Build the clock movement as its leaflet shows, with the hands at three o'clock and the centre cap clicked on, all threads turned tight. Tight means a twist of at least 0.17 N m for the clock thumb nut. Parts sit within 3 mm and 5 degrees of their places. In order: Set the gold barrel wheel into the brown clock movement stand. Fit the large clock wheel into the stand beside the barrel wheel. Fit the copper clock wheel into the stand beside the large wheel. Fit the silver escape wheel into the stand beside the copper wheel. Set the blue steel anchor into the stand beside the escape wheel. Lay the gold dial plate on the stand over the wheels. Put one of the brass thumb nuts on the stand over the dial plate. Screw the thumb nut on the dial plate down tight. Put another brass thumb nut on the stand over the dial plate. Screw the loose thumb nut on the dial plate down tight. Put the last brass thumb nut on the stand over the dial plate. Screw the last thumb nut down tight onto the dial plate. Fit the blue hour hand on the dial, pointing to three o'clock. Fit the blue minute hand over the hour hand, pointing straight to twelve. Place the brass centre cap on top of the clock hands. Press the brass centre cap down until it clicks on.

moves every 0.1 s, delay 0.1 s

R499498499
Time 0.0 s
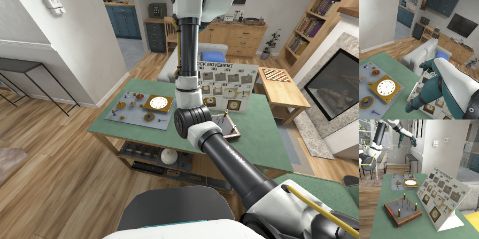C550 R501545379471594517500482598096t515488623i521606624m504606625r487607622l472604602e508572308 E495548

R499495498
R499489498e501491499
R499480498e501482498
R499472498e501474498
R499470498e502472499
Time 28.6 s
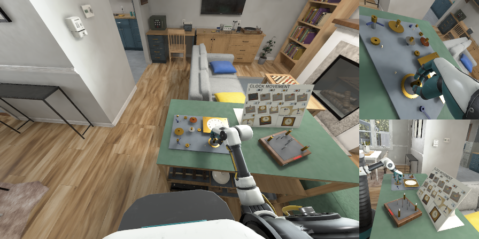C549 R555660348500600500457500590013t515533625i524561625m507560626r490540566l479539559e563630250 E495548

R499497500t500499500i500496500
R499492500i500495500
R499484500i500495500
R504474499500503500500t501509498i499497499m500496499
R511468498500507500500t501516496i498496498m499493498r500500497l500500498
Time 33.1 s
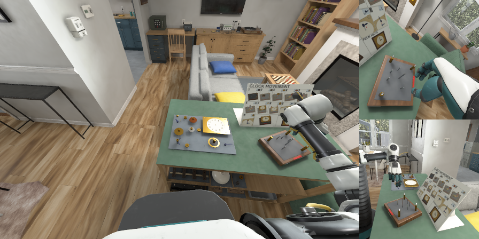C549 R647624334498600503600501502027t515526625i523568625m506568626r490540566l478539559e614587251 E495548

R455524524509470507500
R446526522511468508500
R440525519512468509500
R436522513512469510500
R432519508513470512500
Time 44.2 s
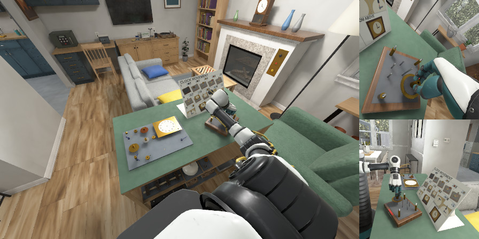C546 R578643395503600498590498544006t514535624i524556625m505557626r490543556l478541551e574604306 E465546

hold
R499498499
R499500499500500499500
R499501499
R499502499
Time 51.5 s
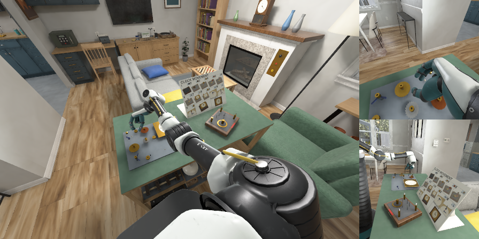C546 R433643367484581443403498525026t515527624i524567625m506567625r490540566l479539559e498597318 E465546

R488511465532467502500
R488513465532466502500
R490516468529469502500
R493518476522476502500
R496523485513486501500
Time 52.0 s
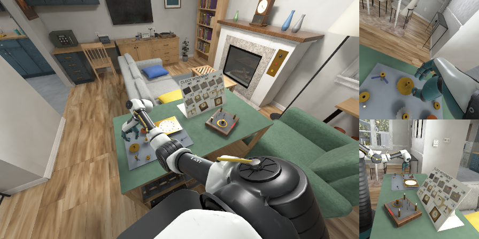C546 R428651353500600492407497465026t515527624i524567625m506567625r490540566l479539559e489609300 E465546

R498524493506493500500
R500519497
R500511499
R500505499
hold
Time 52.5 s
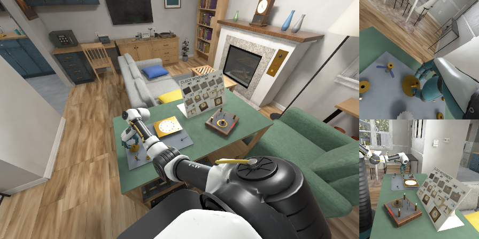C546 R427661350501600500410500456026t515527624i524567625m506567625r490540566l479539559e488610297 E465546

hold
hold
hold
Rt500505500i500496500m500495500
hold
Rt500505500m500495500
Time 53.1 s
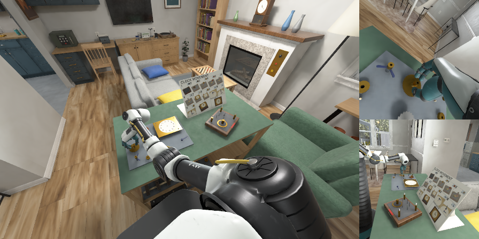C546 R427661351500600500410500456019t515530624i524564625m506563626r490540566l479539559e488610298 E465546

Rt500504500i500496500m500495500
Rt500504500i500496500m500495500
Rt500504500m500495500
Rt500504500i500496500m500494500
Rt500499500i500496501m500499500
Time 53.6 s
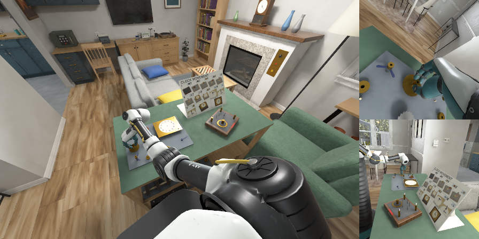C546 R427661351500600500410500456010t515534625i524560625m506557626r490540566l479539559e488610298 E465546

Ri500496500m500500499
Rt500506498i499499499m500497498
Rt501514496i499498498m500494497r500500497l500500498
Rt501512497i499499499m500495499
R500496498i499497499l501500497
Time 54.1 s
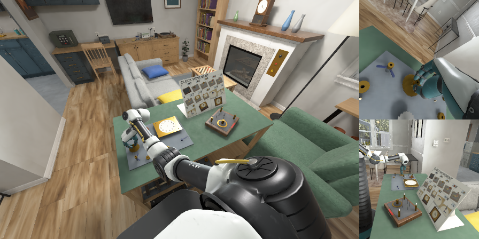C546 R427661351500600500410500456007t515536624i524559625m506556625r490540564l479540558e488610298 E465546

R500489498i499495498m499495498r500500497
R501480499500501500500t500510497i499494498m499494497l501501498
R506470502500504500500r500500497l500500498
R516468505500509500500r500500497l500500498
R535474512500518500500t500512496i499494498m500494497l500500498
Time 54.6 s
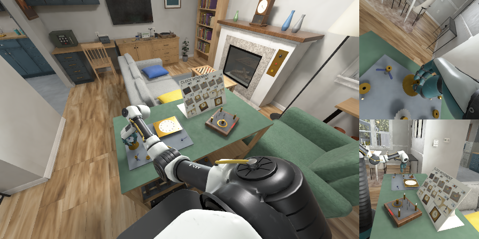C546 R429653351500600500409500459006t516536624i523559625m506555625r490540561l479540555e489611297 E465546

R551484517500526500500t500514496i499493498m500493497r500500497l500501498
R563490522500533500500t500515495l500501498
R565491523500535500500m500492496r499501498l500501498
R567491524500536500500t500514495
R565491524500535500500l500501499
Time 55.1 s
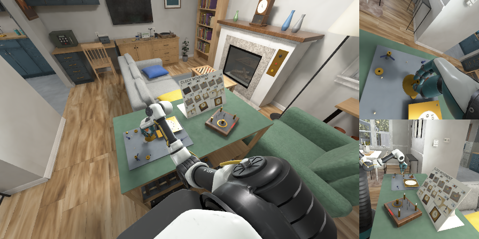C546 R460646362500600500401500515005t516537624i524559625m506555625r490541557l479541552e516625295 E465546

R566491524500536499500i498493497r500501499
R566491523500536499500
R566491523500536500500
R567491524500536500500r500502499
R567491524500536500500
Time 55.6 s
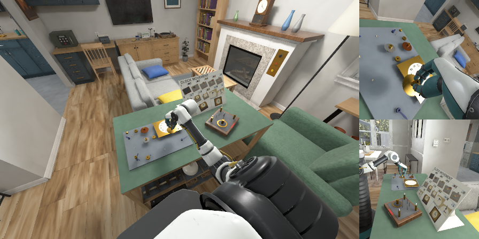C546 R494642375500600500430500571005t516537624i523559625m506555625r490542556l478542551e551624296 E465546

R567491524500536499500
R565491524500536499500
R565491524500536500500
R566491524500536500500
R567491525500536499500
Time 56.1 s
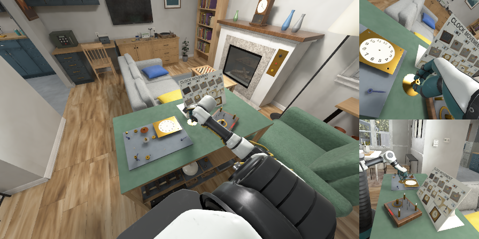C546 R529638387500600499485501599005t516537624i523559625m506555625r490543556l478542551e579606298 E465546

R566490525501536499500
R567491524501537499500t498514495
R567490524500537500500
R565491524500536500500
R564490524500535500500
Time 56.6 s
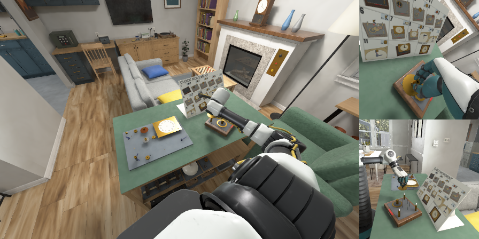C546 R563634399499600500547500588005t516537624i523559625m506555625r490543556l478542551e587591304 E465546

R557492520500531499500
R541494514500523499500
R524497508500514499500
R510498503500507499500
hold
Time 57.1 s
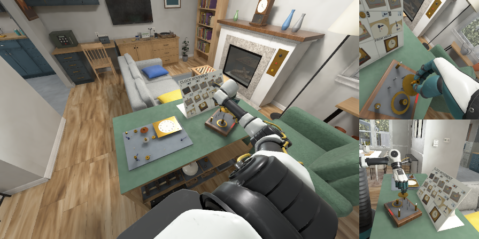C546 R582632406500600500575500566005t516537624i523559625m506555625r490543556l478542551e580594309 E465546

hold
hold
hold
R499494498
R498491498501500499500
R499494498
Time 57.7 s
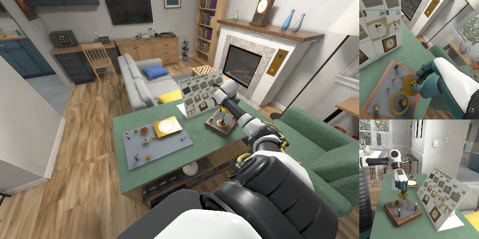C546 R582632406500600500575500566005t516537624i523559625m506555625r490543556l478542551e580594309 E465546

R499501497
R499506498
R499508498500499499500
R499505499
R499501498500500500500t497513495i499493498
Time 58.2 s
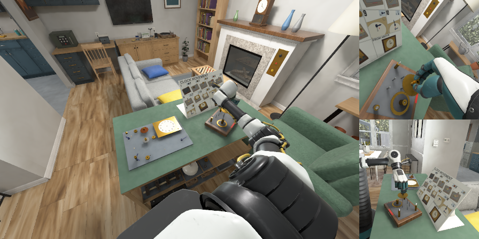C546 R582634406502600501575498566005t516537624i523559625m506555625r490543556l478542551e580595309 E465546

R499498499
hold
hold
R500499499
R500500499
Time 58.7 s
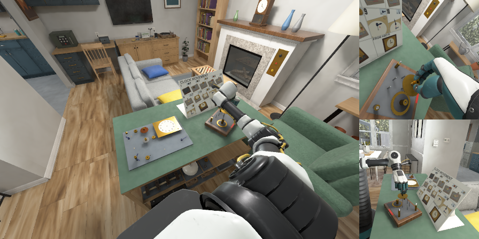C546 R582634406501600501575499566005t514536624i523558625m506555625r490543556l478542551e579595309 E465546

R499502499
R499502499501500499500
R499503499
R499504498500500500500t500514495i499494498
R499504498
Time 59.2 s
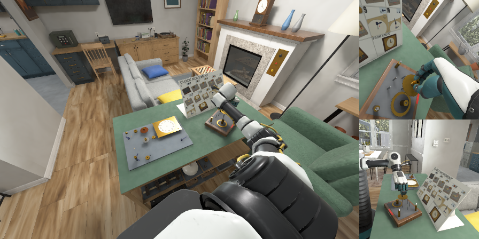C546 R582637406502600501575498566005t514536624i523558625m506555625r490543556l478542551e579597308 E465546

R499504499
R499504499
R499504499
R499503498
R499503498
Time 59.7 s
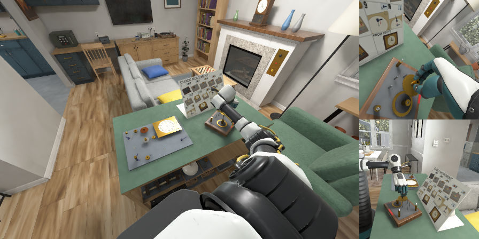C546 R582639406502600501575498566005t514536624i524558625m506555625r490543556l478542551e577598308 E465546

R499504499
R499504499
R498504499
R499503499
R499504499
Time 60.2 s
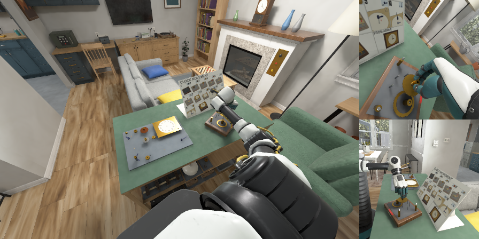C546 R582643406502600501575498566005t514536624i524558625m506555625r490543556l478542551e576600308 E465546

R499504499
R498504499t501513495m499491495
R499503499
R499504499
R499504499
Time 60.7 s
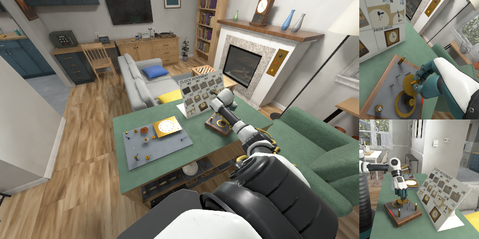C546 R582645406502600501575498566005t515536624i524558625m505555625r490543556l478542551e575601308 E465546

R499504499
R499503499
R499504499
R499504499
R499504499
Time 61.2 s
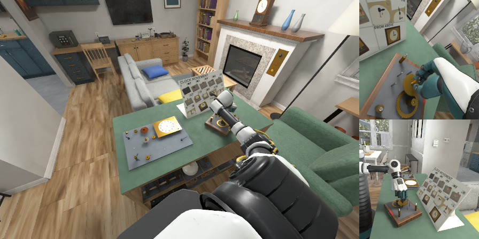C546 R582649406502600501575498566004t515537624i524558625m505554624r490543556l478542551e573603307 E465546

R499504499
R499504499
R499503499t501513496i499493497m501494497
R499503499
R499504499
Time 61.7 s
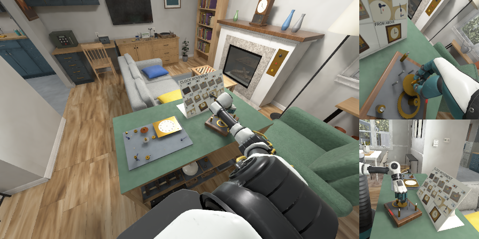C546 R582651406502600501575498566003t515537624i524558625m505552623r490543556l478542551e572604307 E465546

R498504500
R498504500i498492497m500496498
R498503500
hold
hold
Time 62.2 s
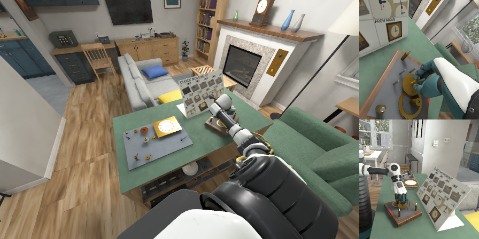C546 R582654406502600501575498566003t515537624i525558625m506552623r490543556l478542551e571605307 E465546

hold
R499498499
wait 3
R499498499
hold
hold
Ri497491497m500497499
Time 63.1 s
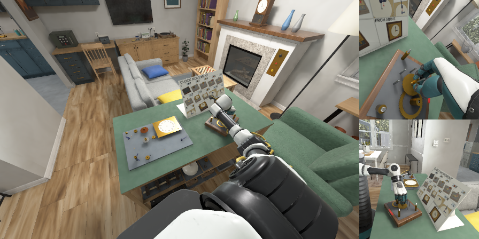C546 R582654405502600501575498566003t515537624i525558625m506552623r490543556l478542551e571605307 E465546

hold
hold
hold
hold
hold
Rt500507498i499494498m500498499
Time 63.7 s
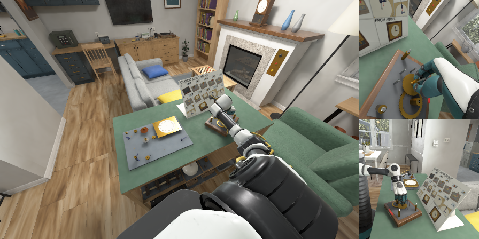C546 R582654405502600501575498566003t515537624i524559625m506552624r490543556l478542551e571605307 E465546

R499498500t500501500i500499500m500499500
R498498500t500498500i500502500m500502500
R498498500t500496500i500504500m500504500
Rt500492500i500509500m500513500r500499502l500499501
Rt500491500m500515501r500498504l501498503
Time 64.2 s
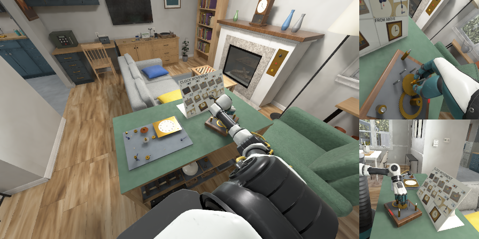C546 R582654406502600501575498566013t515533624i524563625m506557624r490543556l478542551e571605307 E465546

Rt500494500i500504500m500514501r500496505l501498506
Ri499500500m500505501r500498506
Rm500499500r500500504
Rr500501503l500500502
R500494498r500500502l500500502
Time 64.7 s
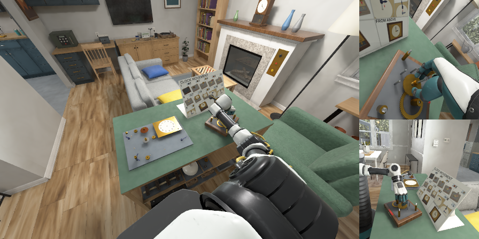C546 R582654406502600501575498566026t515527624i523567625m506567625r490541563l479540557e571605307 E465546

R499487499r500500502
R499476499r500500502
R499463499
R495457497500499501500l500499501
R483464496501496503500
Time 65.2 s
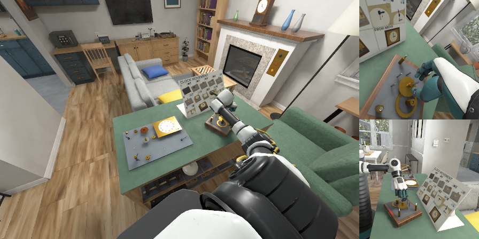C546 R581641406502600501575498566026t515526624i523567625m506567625r490541566l479539559e577599308 E465546

R468479493502492507500
R451492490503488511500
R439500488503486513500
R432504488504484514500
R431505489504484515500
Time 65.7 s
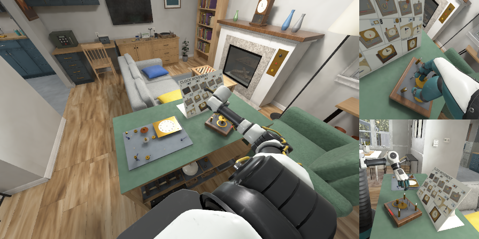C546 R559637402486599505562505578026t515526624i523567625m506567625r490541566l478539560e582597305 E465546

R431505488504484515500
R431505489504484515500
R431505489504483515500
R431505489504483515500
R431505489505484515500
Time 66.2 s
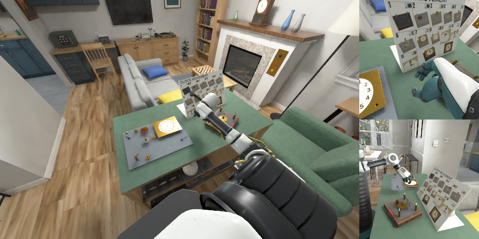C546 R524640397460592504535511593026t515526624i523567625m506567625r490541566l479539560e573609301 E465546

R431505489505484515500
R432505489504484515500
R433505489504484515500
R432506489504484515500
R432505490505484515500
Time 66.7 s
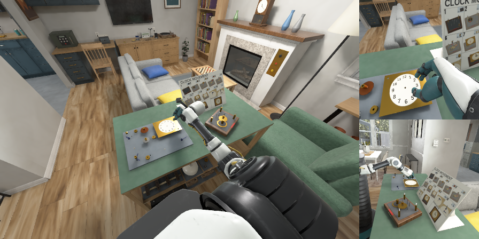C546 R485643392436577495501508600026t515526624i523567625m506567625r490541566l479539560e548623297 E465546

R435505490504485514500
R444504491504487512500
R461502493503491508500
R478501496502495505500
R491500497
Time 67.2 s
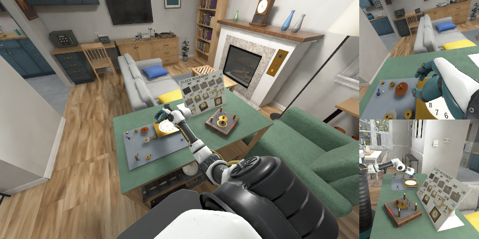C546 R461645389426565486481500598026t515526624i523567625m506567625r490541566l479539560e534625297 E465546

hold
hold
R500498499
hold
R495499498502497496500
R489500497505494490500
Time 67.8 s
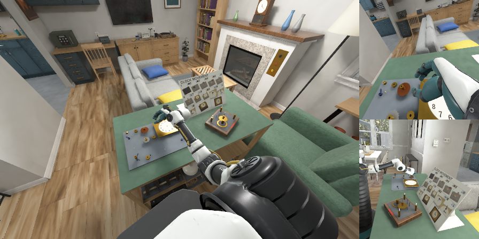C546 R459645388426566485479499598026t515526624i523567625m506567625r490541566l479539560e531625298 E465546

R478501496510488481500
R469503495514483472500
R461504494517479466500
R458506492519477463500
R462508491518479466500
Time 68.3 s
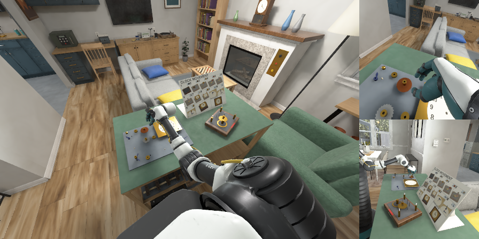C546 R447649387463592487453494588026t515526624i523567625m506567625r490541566l479539560e512621300 E465546

R470512492515483472500
R482518495509489482500
R491522497505494491500
R498520498
R499515498
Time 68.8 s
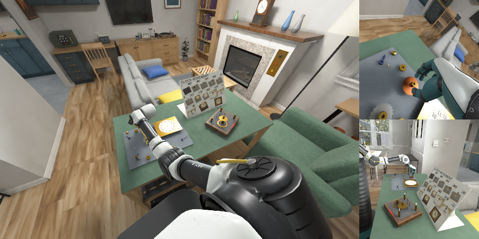C546 R438659385500600500434500575026t515526624i523567625m506567625r490541566l479539560e493613299 E465546

hold
R499501498
hold
hold
hold
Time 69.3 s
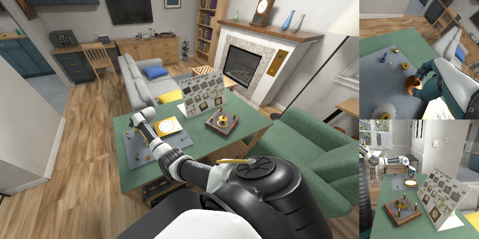C546 R437661385500600500434500575026t515526624i523567625m506567625r490541566l479539560e493613298 E465546

Rt500505500i500495500m500496500
hold
Ri500495500m500496500
R500498499t500504500i500495500m500496500
Rt500504500i500495500m500496500
Ri500495500m500496500
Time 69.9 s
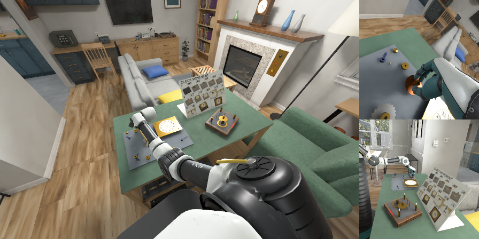C546 R437661385500600500434500575012t515533624i523559626m506561625r490541566l479539560e493613298 E465546

Rt500504500i500495500m500496500
Rt500504500i500494500m500496500
Rt500499500i500499500m500495500
Rt500503499i500497499m500499500
Rt501510497i499496498m500498498r500500498l500501498
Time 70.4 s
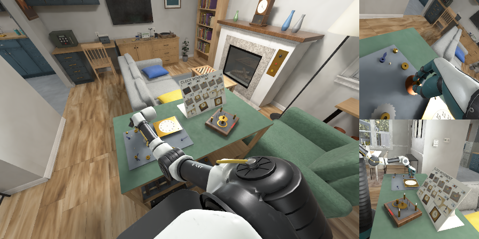C546 R437661385499600500434500575008t515533625i524556626m506556626r490541566l479539560e493613298 E465546

Rt501517494i498493497m500496497r500500497l501500497
R500495499t501513496i499495498m500496498l501501497
R500487499i499494498m500495498r500500497l501501497
R503477499500501500500t501510497i499493498r500500497
R508469500500503499500l500500498
